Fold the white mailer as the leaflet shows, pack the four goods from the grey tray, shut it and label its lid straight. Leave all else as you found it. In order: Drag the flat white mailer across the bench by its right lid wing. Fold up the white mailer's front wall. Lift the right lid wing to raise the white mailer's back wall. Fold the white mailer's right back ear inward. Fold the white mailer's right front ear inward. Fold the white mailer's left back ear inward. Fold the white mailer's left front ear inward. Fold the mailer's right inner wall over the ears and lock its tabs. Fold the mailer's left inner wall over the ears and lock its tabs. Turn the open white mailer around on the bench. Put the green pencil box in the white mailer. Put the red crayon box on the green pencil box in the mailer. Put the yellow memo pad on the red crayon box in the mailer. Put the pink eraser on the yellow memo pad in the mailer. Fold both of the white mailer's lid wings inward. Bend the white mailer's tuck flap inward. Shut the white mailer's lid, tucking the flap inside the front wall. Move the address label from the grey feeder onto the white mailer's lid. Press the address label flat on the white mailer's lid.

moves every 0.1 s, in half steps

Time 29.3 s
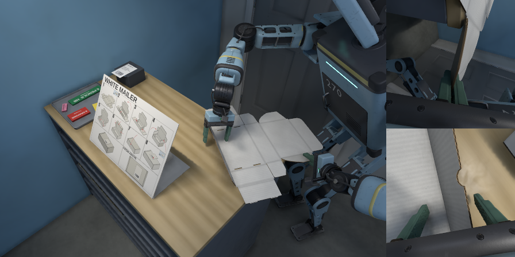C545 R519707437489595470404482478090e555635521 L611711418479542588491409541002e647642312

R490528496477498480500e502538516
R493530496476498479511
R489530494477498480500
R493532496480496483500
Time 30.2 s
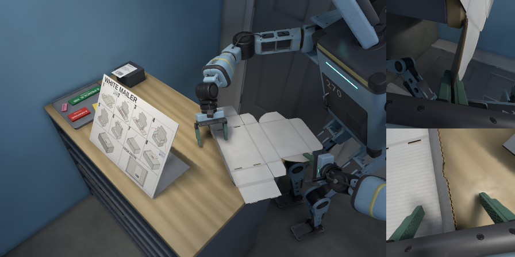C545 R517709437511586451403499477105e556646524 L611711418479542588491409541002e647642312

L493498499499496496500
L487480499503496483500
L483458497507496470500e470442505
L479444496508496466500e479442507
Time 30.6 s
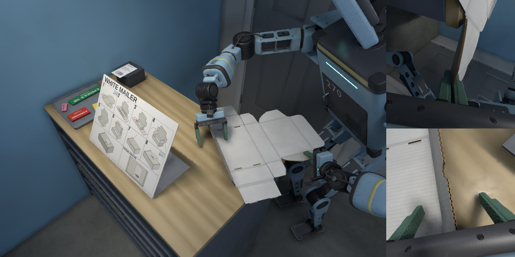C545 R517709437511586450403498477105e556646524 L611708417482542589483410539002e643635313

R497526497 L475440498511498463500e492452503
L470434496511498457500e496458504
L465428493512498453500e492454506
L453426494513496449500e483458512
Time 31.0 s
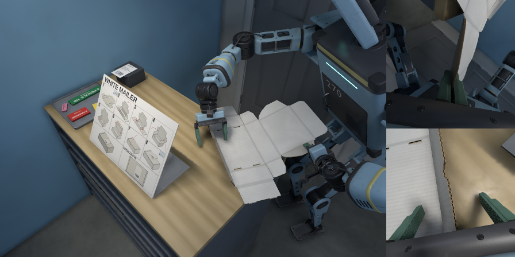C545 R517709437510586450403498477104e556646524 L606693416498538592450420532002e640623314

L442424491516496443500e480474512
L429428487516498440500e477496509
L423436484516498438500e470512510
Re501508501 L416446483518498439500e461524515
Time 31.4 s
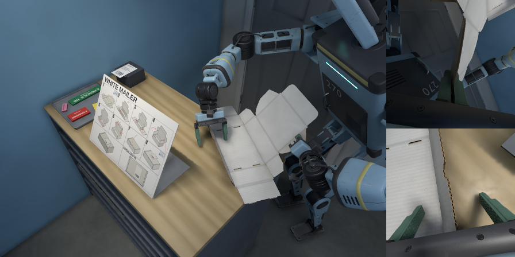C545 R517709437510586450403498477104e556646524 L595679413511527596421443525002e634621317

L409454481516498438500e454538519
L405466480516498438500e449548523
L405478480518498436500e445546530
L408490480518498442500e437534542
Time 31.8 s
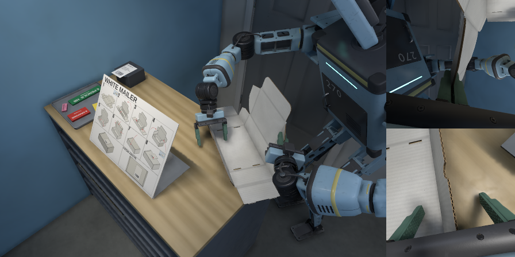C545 R517709436510586450403498477105e556646524 L574670408519506598402491520002e623629323

L416498483516498446500
L426506484515498453500
L439512488512498462500
L445514488512498464500
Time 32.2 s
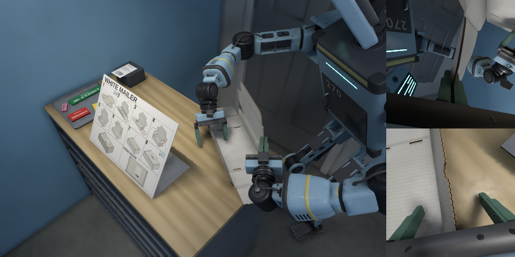C545 R517709436510586450403498477104e556646524 L559671404518490598405525520002e612636332

L448516488511498466500
L463512492508498477500
hold
hold
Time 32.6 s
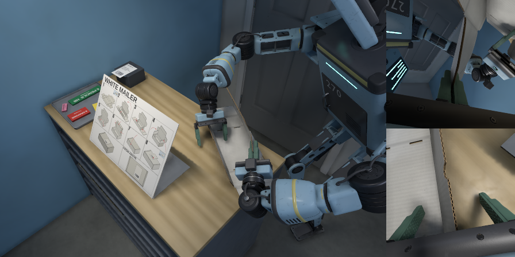C545 R517709436510586450403498477104e556646524 L552674403515483597411540521002e607642337

L500498500503498503500
L528490508499498521500
L564482518492500548500e542454454
L585484524487500562500e556448446
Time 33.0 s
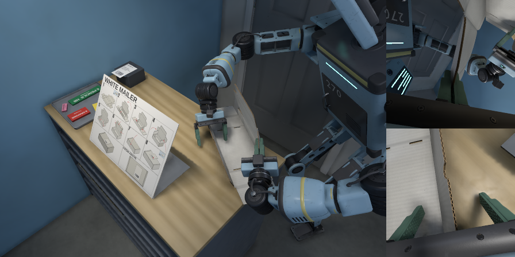C545 R517709436510586450403498477105e556646524 L556672404516488598406529519002e612636331

L589492526485502564500e562458448
L589504526485502564500e566468452
L587514526484502562500
L582526524482502564500
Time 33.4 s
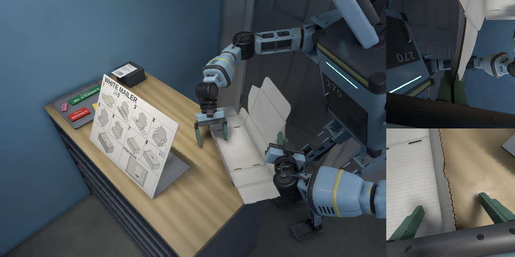C545 R517709436510586450403498477105e556646524 L576670408517507598403484518002e627628320

L574534522482502564500
L565542519482500564500
L558548518481500565500
L550552515481500565500
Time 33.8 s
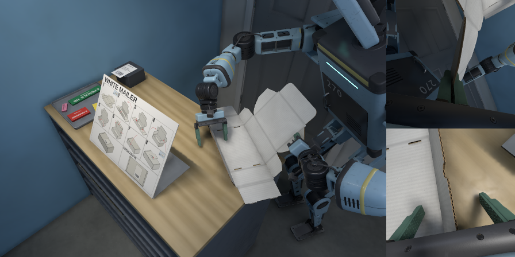C545 R517709436510586450403498477104e556646524 L595678413509528596425439524002e641629313

L543556514481498565500e546510484
L533560509481498568500
L523562508481498568500
L510562504481498568500
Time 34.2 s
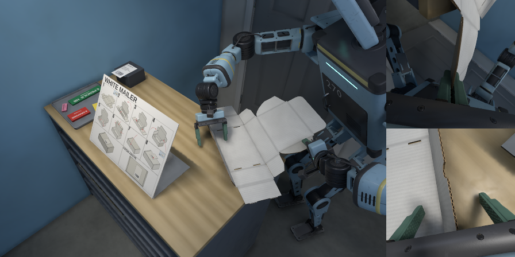C545 R517709437510586450403498477104e556646524 L605690416492539592461414534003e650634311

L499556501481496568500
L486546497484496562500
L476534496487498551500
L477520495491500533500
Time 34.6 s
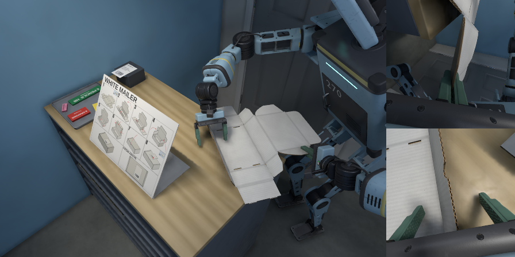C545 R517709437510586450403498477104e556646524 L605699416475542587496409542002e655641310

L486506497
L483482497503500483500
L476456496511500457500
L469444495513500443500
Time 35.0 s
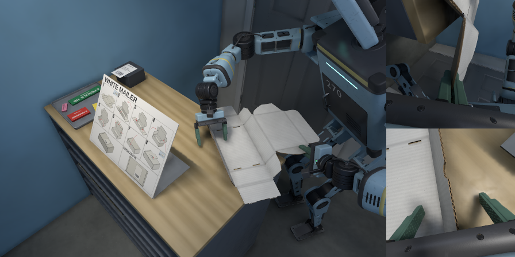C545 R517709437510586450403498477104e556646524 L602696415475542587494409542002e653637310

L466442495515500439500
L457446492515500439500e459468510
L449450489518500439500e448470516
L440454487518500439500e441476521
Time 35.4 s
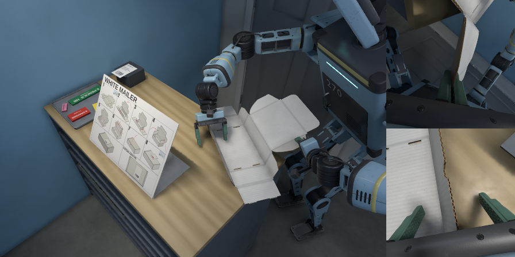C545 R517709437510586450403497477104e556646524 L594682413497537593449420531002e645629312

L438458487515500439500e444486521
L453474491509500459500e459494516
L479492496504500484500e480496509
Le494502503
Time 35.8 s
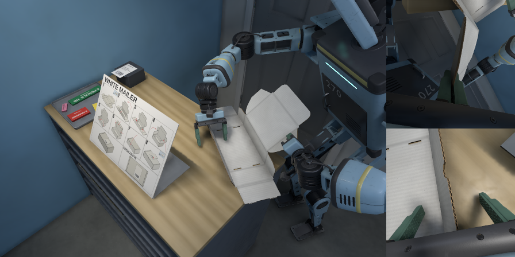C545 R517709437510586450403498477104e556646524 L586676411507530595427436525002e637627315

hold
hold
L472496495504500482500
L449490489509500465500
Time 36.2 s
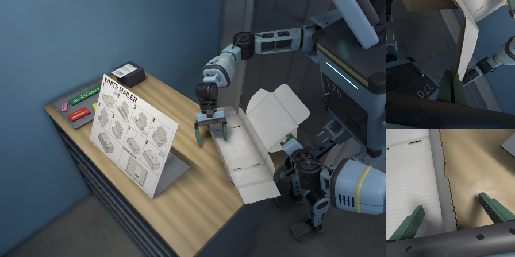C545 R517709437510586450403498477104e556646524 L584675411509528596424440524002e635627316

L442496488509500462500
L445502488508500466500
L448506488508500466500
L448508488509500465500
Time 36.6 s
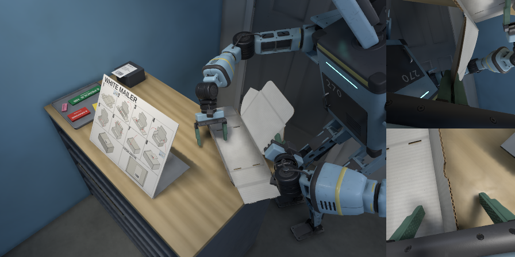C545 R517709437510586450403498477104e556646524 L573673408515518597410461521002e625629321

L448508488509500465500e452514532
L450508488509502467500
L469508492505502480500
hold
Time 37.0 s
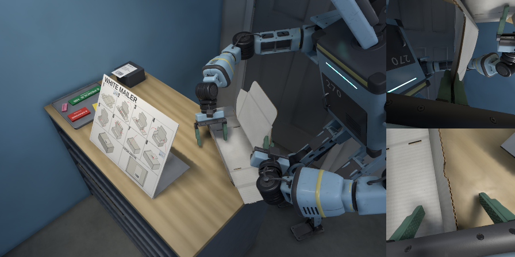C545 R517709437510586450403498477104e556646524 L564673406518509598404481520002e617631327

L496506499
hold
hold
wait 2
L503506500499500504500
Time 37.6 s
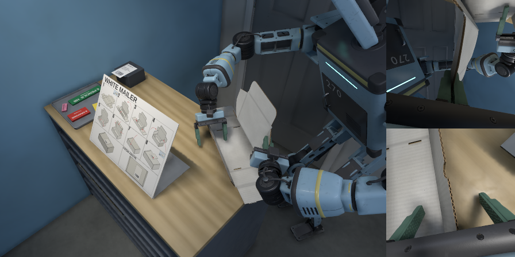C545 R517709437510586450403498477104e556646524 L564673406518509598404481519002e617631327

L534508508493500524500
L568510516488500544500
L585512522487500551500
L585514522486502548500e566484464
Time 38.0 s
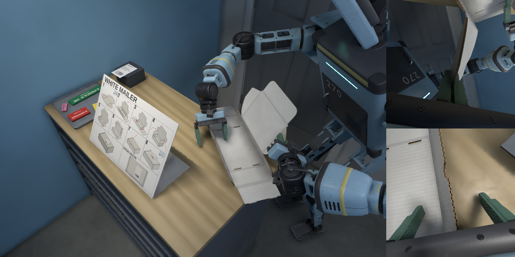C545 R517709437510586450403498477104e556646524 L579673409511522597415452520002e629628319

L571520519488504541500
L558526515489504537500
L548530514491502533500
L544532512490500530500
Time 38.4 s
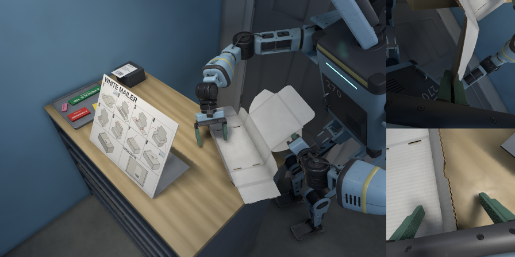C545 R517709437510586450403498477104e556646524 L592678413504531595431432525002e640628314

L543534511490500530500
L540532511490500527514
L523518508493500516500
L506506503
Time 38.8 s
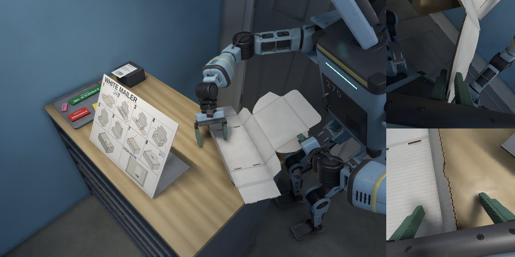C545 R517709437510586450403498477104e556646524 L598682415499536593443423529016e646630312

hold
L499502499500500500516
hold
hold
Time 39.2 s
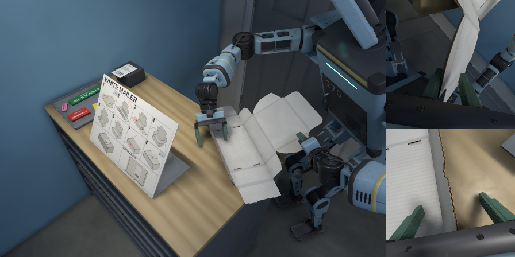C545 R517709437510586450403498477104e556646524 L599682415499536593444423529032e646630312

hold
L497498494
L497488466
L498478436
L499472424
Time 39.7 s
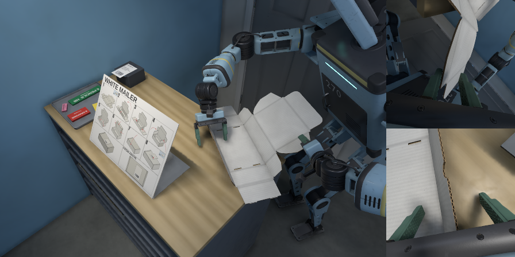C545 R517709437510586450403498477104e556646524 L598680408499536593443423529032e653629310

L495474428499498496494
L471492449487482482500e531502497
L446512472476466468493e499492501
L436520482468458461500e476480505
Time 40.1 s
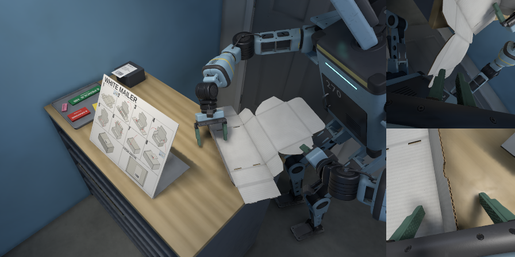C545 R517709437510586450403498477104e556646524 L593678396492546589430434528020e660629309

L435520484467456459494
L436520482468454461500
L438518481468454461495e445446519
L440520481467454459500e438456523
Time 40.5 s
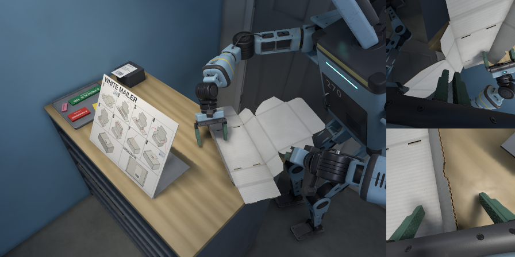C545 R517709437510586450403498477104e556646524 L579682392482570570408463513009e649619312

L443520481467454459497e430470529
L449518481470456462500e430478532
L462520482474460464495e437476533
L490524487483470469500e459490522
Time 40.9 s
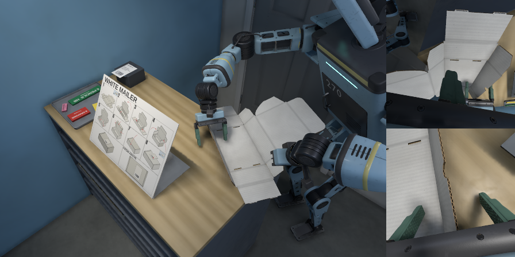C545 R517709437510586450403498477104e556646524 L569686389486588546401492487000e634613319

L524528493493480476500e492508503
L558530498504492482500e527522481
L583532503513502487500
L595532506520506491500
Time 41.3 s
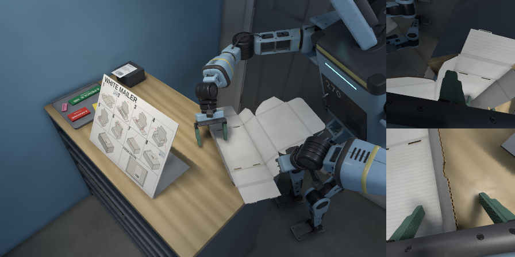C545 R517709437510586450403498477104e556647524 L580692388496589546402506479000e638617316

Re503508500 L591532507520506491500e572554467
L557520505513504496500
L518508501
hold
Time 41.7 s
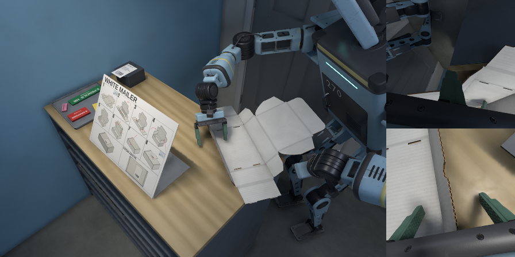C545 R517709437510586450403498477104e556646524 L593696389500584554402511483000e648625311

hold
hold
hold
L494502497
hold
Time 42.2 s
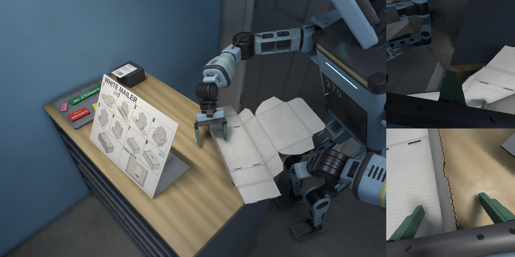C545 R517709437510586450403498477104e556647524 L593696389500584554402511483000e648625312

hold
hold
L493526521496500499500
L488552544491500497500
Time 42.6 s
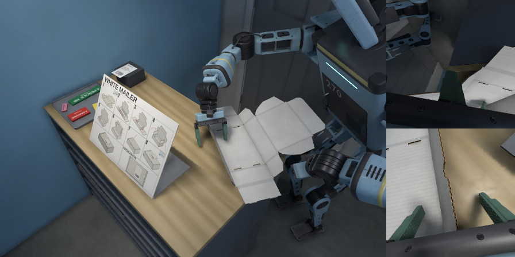C545 R517709437510586450403498477104e556647524 L592699391500585553402511483000e645625312

L484562554491500497500
L481554548491502497500
L468516524489502494500
L452478501484500493500
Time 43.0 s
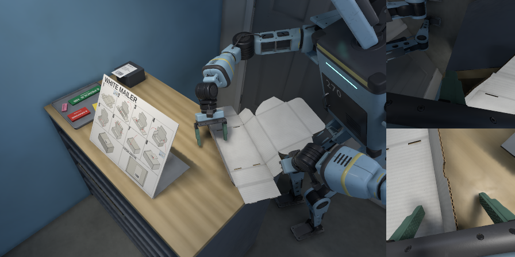C545 R517709437510586450403498477104e556647524 L589709400503588548402513484000e628625320

L445460491483500492500
L446464492483502492500
L450484499480502489500
L458502506477502486500
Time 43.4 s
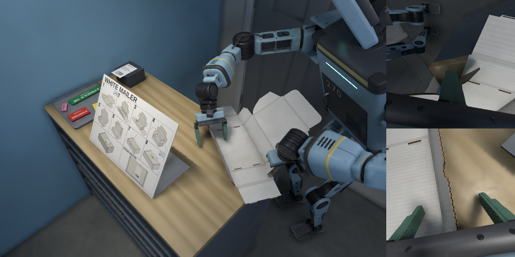C545 R517709437510586450403498477104e556646524 L577701399510594534403517482000e618619328

L463512509476502485500
L463512512477502486500
L461504529480500497500e446484567
L460496550485500507500e454474567
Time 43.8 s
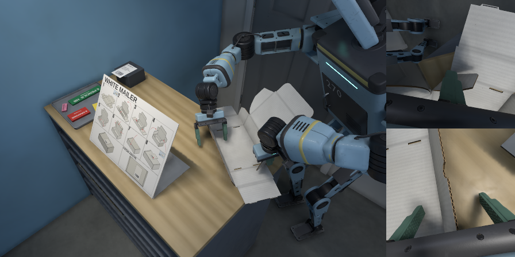C545 R517709437510586450403498477104e556646524 L568701402517597518404520479000e606615340

L468496558489498517500
L475498557493496524500
L491508552495498523500
L502522544496498518500
